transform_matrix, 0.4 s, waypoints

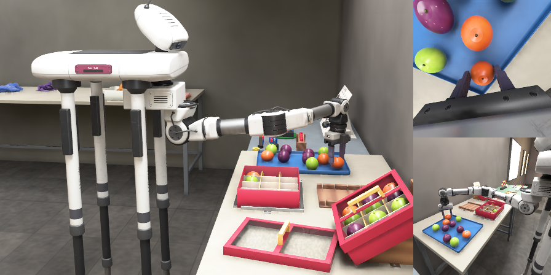R 856 189 896, 1 0 -100, 73 69 1, 53. Base. Camera 595 -1858 1481, -13 96 -24, 99 14 -1
matrix: -0.688 0.726 0.008 0.856 0.726 0.688 0.001 0.189 -0.004 0.007 -1.000 0.896; gripper: 0.053
base: 0.000 0.000 0.000

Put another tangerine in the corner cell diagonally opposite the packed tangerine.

matrix: -0.682 0.732 0.001 0.852 0.732 0.682 0.001 0.180 0.000 0.001 -1.000 0.958; gripper: 0.051
